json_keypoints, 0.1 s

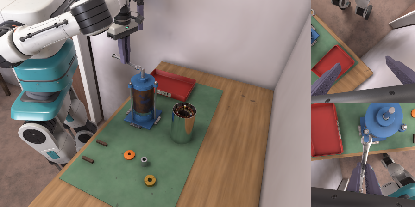R 369 14 236, 0 0 -100, -65 -76 0, 12. L 392 274 302, 0 0 -100, -50 87 0, 128. Base. Camera 484 -860 737, 2 76 -65, 100 -1 2
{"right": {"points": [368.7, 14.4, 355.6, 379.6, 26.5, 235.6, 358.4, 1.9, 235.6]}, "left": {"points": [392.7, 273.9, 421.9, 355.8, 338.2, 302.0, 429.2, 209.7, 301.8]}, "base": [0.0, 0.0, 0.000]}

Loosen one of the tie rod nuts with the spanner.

{"right": {"points": [368.5, 14.2, 347.6, 375.5, 21.8, 227.7, 362.5, 6.6, 227.6]}, "left": {"points": [392.6, 273.9, 421.7, 355.7, 338.1, 301.8, 429.2, 209.7, 301.7]}, "base": [0.2, 0.0, 0.000]}
